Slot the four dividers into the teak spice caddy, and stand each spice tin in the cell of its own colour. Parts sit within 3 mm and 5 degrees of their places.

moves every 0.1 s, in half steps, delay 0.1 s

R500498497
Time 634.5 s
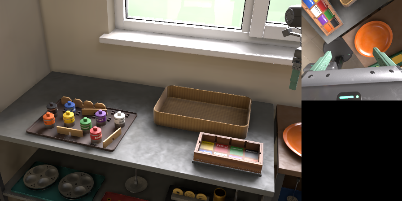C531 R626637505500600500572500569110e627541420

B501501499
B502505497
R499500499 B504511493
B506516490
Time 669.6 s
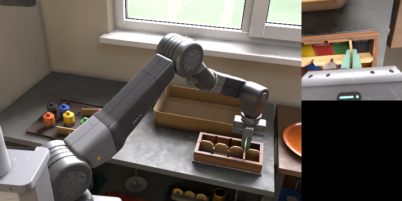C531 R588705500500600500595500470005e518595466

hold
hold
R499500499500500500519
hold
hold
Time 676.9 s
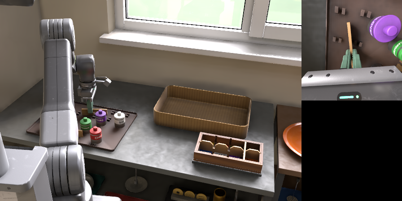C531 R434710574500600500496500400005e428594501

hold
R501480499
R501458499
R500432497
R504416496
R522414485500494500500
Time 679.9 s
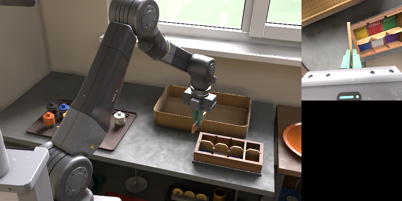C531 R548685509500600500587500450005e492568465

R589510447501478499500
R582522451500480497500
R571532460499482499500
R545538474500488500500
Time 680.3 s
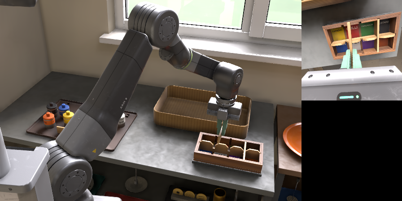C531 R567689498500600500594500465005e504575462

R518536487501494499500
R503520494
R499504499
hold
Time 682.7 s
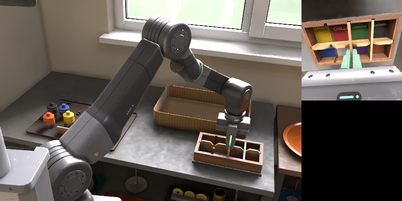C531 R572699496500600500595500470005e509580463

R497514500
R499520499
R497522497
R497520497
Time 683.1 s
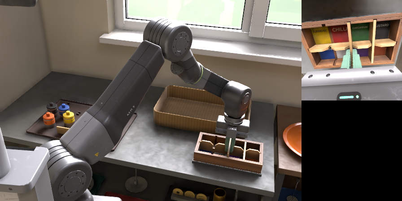C531 R572703496500600500595500470005e509582464

R499516499
R499508499
hold
hold
R499500499500500500519
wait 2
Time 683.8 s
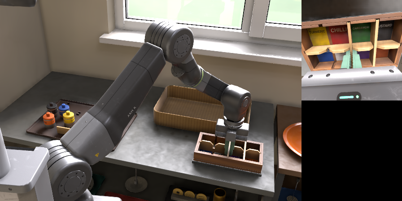C531 R572706496500600500595500470005e511584465

hold
hold
hold
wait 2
R497478497
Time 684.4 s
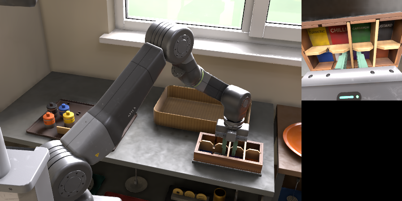C531 R572706496500600500595500470024e511584465

R496456499
R480436503500506500500
R459428508500514500500
R431442517500520500500
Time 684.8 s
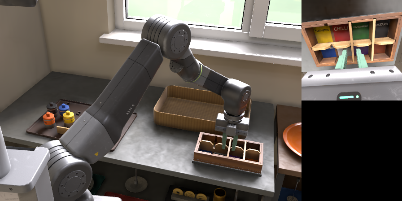C531 R570698496500600500595500468024e507579463

R406464523500522500500
R396482525500524500500
R393492525500526500500
R393496525500528500500
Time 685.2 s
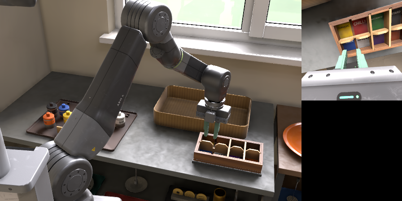C531 R549689502501600500587500450024e491566464

R393498525501528501500
R393498525501530501500
R393498525499530501500
R393498525500530500500
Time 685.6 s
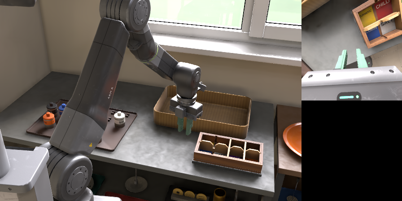C531 R525689508501600500573500432024e477561466

R393498525501532501500
R393498525501532501500
R395500526500532500500
R395498526500532500500
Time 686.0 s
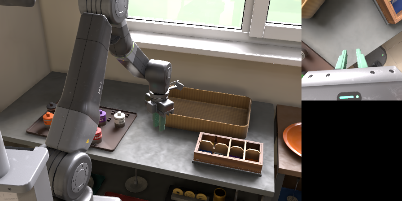C531 R502689514501600500555500416024e464558468

R396498525501532501500
R394498524500532503500
R393498525500532503500
R395498526501532501500
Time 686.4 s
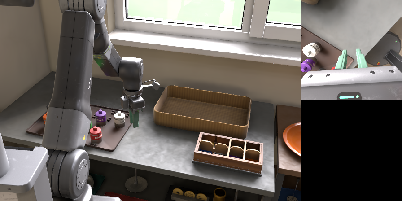C531 R481689520501600500536500407024e455557469

R396500525500532500500
R396500525500532500500
R395498526501530501500
R396498525501528501500
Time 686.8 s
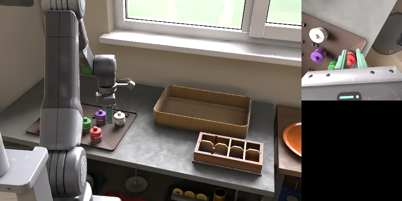C531 R458689526501600500512500401024e442558471

R396500525501528501500
R395500526501528501500
R396502525499526501500
R400506524499524501500
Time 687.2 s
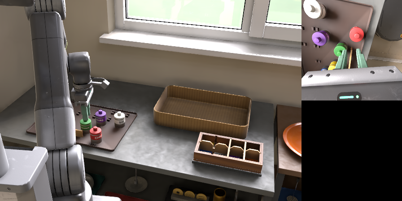C531 R431689533501600500487500401024e426561473

R410510522501522501500
R434518514501516501500
R462520508501510501500
R486514503
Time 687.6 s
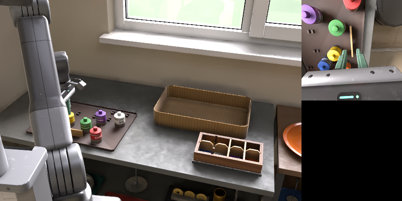C531 R414693538501600500473500404024e418566476

R497502500
hold
hold
hold
hold
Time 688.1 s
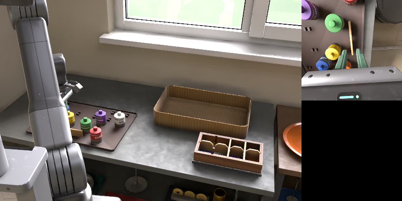C531 R413694538500600500472500404024e418566476

hold
R504500498
hold
R503498497
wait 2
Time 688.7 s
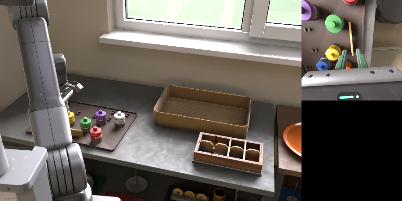C531 R413694538500600500472500404024e418566476

R501516499
R501534499
R501552499
R501558499
R501552499
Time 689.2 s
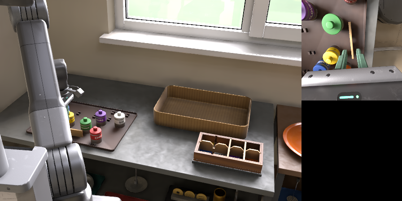C531 R413703538500600500472500404024e416572482

R501536499
R501518499
hold
hold
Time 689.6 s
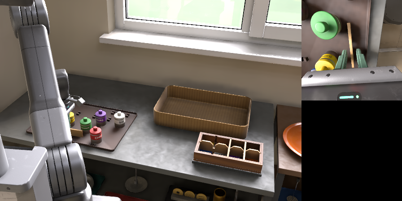C531 R413710538500600500472500404024e415575485

R500498497500500500476
hold
hold
hold
hold
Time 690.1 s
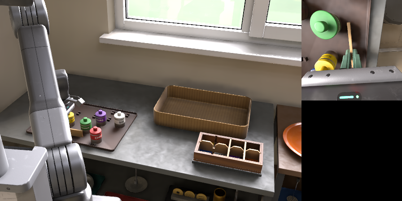C531 R413710538500600500472500404005e415575485

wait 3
R501480499
R501458499
R501430499
R507414496500498500500
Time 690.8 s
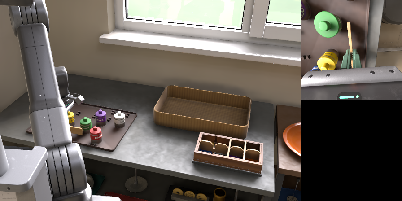C531 R413706538500600500472500404005e416572482

R528412491500492500500
R553426485500486500500
R580452477500480500500
R597474474500474500500
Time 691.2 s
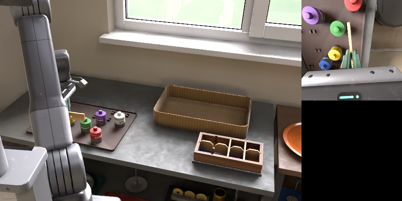C531 R419688536500600501478501402005e422562472

R605488474499472499500
R607494472499472499500
R605498471500470500500
R604500472500468500500
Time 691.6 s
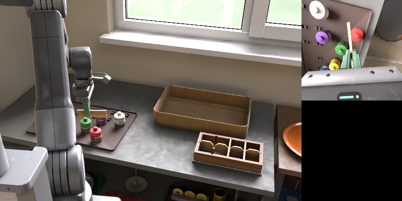C531 R441684531500600500499500400005e434557469

R604498472500468497500
R604498472500466497500
R605500471500466500500
R604500472500466500500
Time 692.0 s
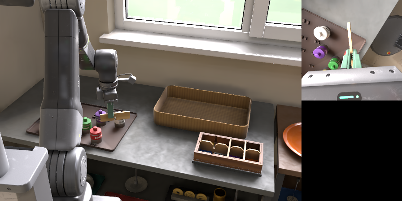C531 R465684525500600500524500403005e445555467

R604498472501466499500
R604498472500464497500
R604498472499464499500
R604500472500466500500
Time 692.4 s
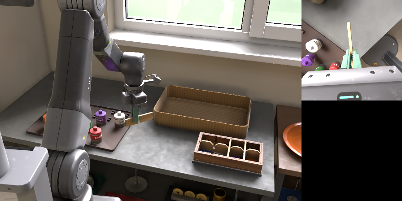C531 R488684518500600501549501413005e458555465

R604500472501466499500
R603498471500466497500
R603496474499466499500
R603498474499466499500
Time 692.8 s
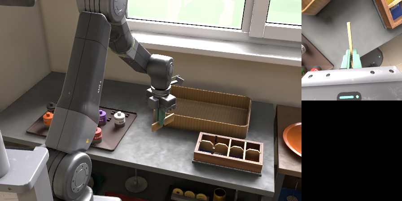C531 R514684511500600500572500431005e473559464

R604500472501468499500
R603502471501470499500
R601504472499470499500
R600510474499472499500
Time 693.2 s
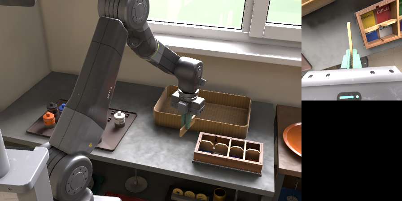C531 R535685506500600501585501448005e483562463

R594522474501474499500
R581532475501476499500
R551538485501484499500
R520536494500492497500
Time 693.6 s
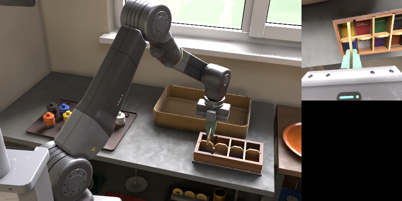C531 R556690500499600500594501466005e497570463

R504522498
R499506499500500500500
hold
hold
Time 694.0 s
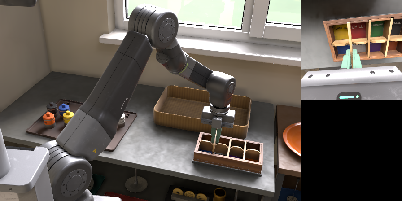C531 R559695500500600500595500470005e500574464

hold
hold
R496498499
R494496500
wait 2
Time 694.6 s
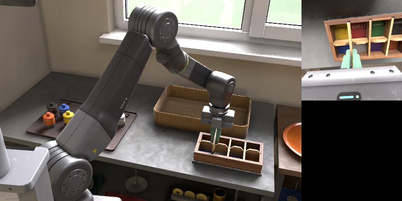C531 R558695500500600500595500469005e500573464

hold
R497506497
R496512499
R496512499
R499508499
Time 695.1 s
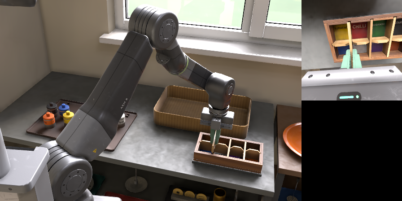C531 R558697500500600500595500469005e500574465

R499508499
R499508499
R499506499
hold
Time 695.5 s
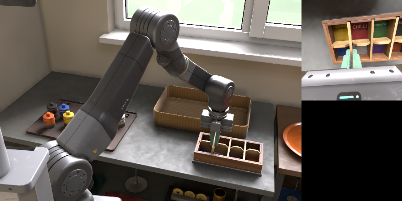C531 R558699500500600500595500469005e501575466

hold
hold
R499506499
R499516499
R499520499
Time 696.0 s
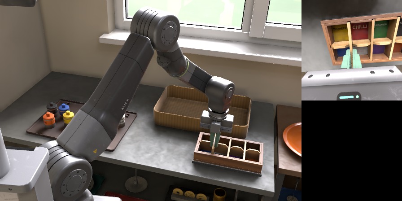C531 R558701500500600500595500469005e502577466

R497520497
R497520497
R499516499
R499508499
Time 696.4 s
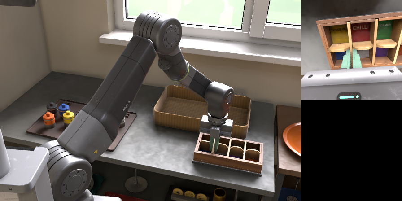C531 R558705500500600500595500469005e503579467

hold
hold
R499500499500500500519
hold
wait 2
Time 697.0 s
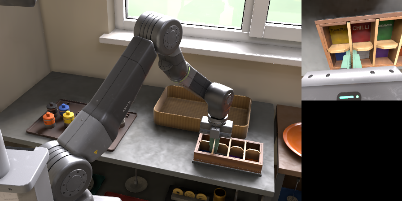C531 R558706500500600500595500469013e503580468

hold
hold
hold
hold
R497478500
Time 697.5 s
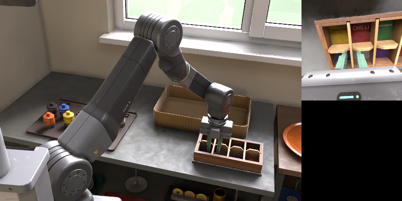C531 R558706500500600500595500469024e503580468

R494456500500500500512
R479436508
R462428519
R436444535
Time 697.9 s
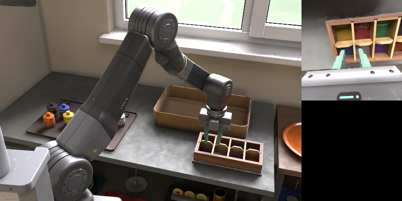C531 R554694502500600500595500469036e497572465

R413468547
R405484553
R404490552
R404496552
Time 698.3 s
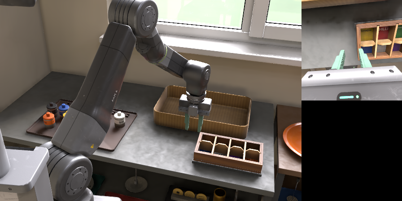C531 R537689512500600500595500469036e487568468

R404498552
R404498555
R402498553
R404498552
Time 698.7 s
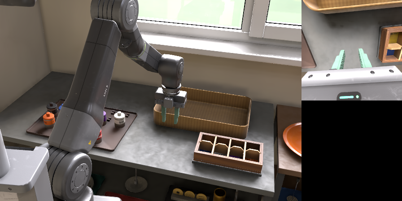C531 R513689526500600500595500469036e472566474

R405498553
R405498553
R404500552
R404502552
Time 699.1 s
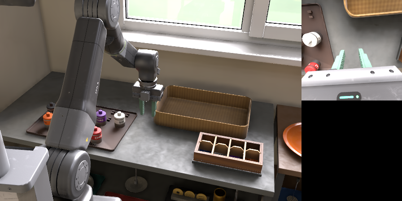C531 R492689539500600500595500469036e460567479

R405502553
R409504552
R416510547
R439518533
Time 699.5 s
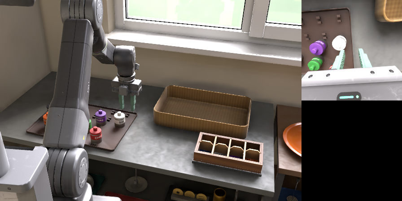C531 R472691550500600500595500469036e450570485

R464520518
R485514507
hold
hold
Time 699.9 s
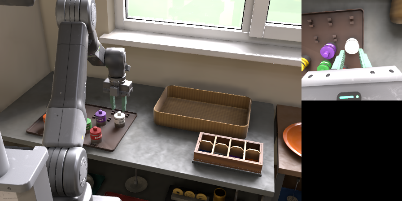C531 R467694553500600500595500469036e447573487

hold
hold
hold
R503498497
hold
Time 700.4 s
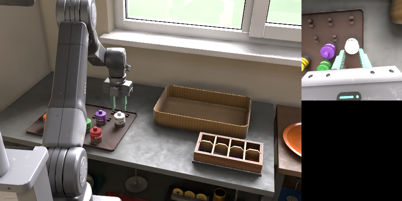C531 R467694553500600500595500469036e447573487

hold
hold
R500510500
R500522500
R500528500
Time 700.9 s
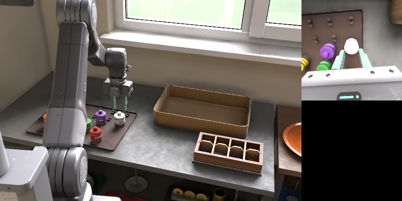C531 R468696553500600500595500469036e448574489

R500524497
R500512497
hold
hold
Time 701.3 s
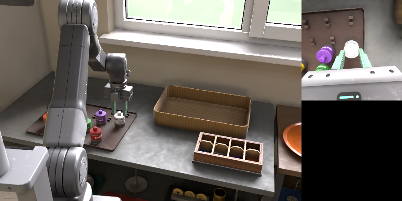C531 R468700553500600500595500469036e448576490

R500500497500500500464
hold
hold
hold
hold
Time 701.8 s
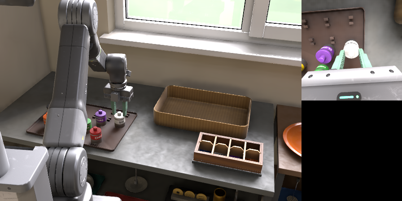C531 R468700553500600500595500469030e448576490

hold
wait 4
R500480500
R500458500
R499432499
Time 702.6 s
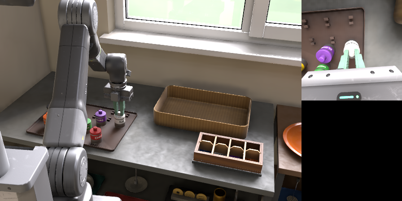C531 R468699553500600500595500469014e448575489

R503414494
R521412484
R545424474
R568448460
